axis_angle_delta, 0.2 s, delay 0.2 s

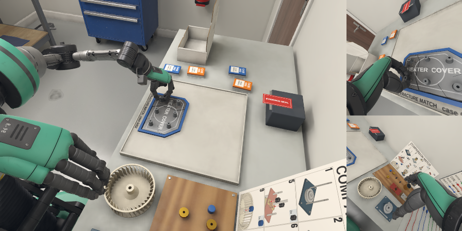R 426 -19 316, 0 -1 -100, 97 25 0, 96, tips 15 -12 123, 21 106 124, 4 106 125, -13 107 122, -28 104 102. L 426 461 42, -2 -1 -100, -82 -57 2, 15, tips 15 -32 125, 24 -61 126, 6 -63 125, -10 -40 62, -22 -40 56. Base. Camera 631 -144 653, -17 64 -75, 96 27 2

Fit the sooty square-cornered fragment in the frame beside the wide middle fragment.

right position: 0.0 0.0 0.0; thumb: 0.0 0.0 0.0
left position: 0.0 0.0 1.4; gripper: 3.1; thumb: 0.0 0.8 0.0; index: 0.0 -0.9 0.0; middle: 0.0 -0.7 0.0; ring: 0.0 0.0 0.3; little: 0.0 0.0 0.2
base: 0.0 0.0 0.0
